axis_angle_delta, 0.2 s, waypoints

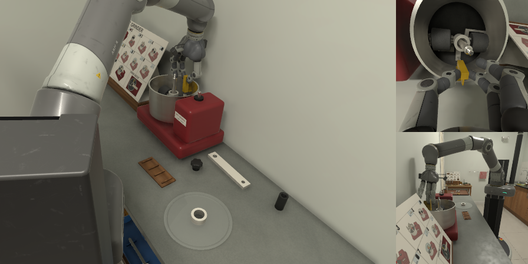R 699 -358 228, 19 2 -98, 86 47 18, 12, tips 0 -14 175, 30 39 178, 0 21 180, -30 126 155. Base. Camera -336 -137 691, 79 -23 -57, -20 -97 12

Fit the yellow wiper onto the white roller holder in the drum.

position: -0.1 0.0 -0.8; rotation: -0.86 -0.39 -0.33 0.1; gripper: 0.0; thumb: 0.0 1.0 -0.4; index: 0.0 0.0 0.0; middle: 0.0 -1.4 -0.4; ring: 0.0 0.0 0.0
base: 0.0 0.0 0.0
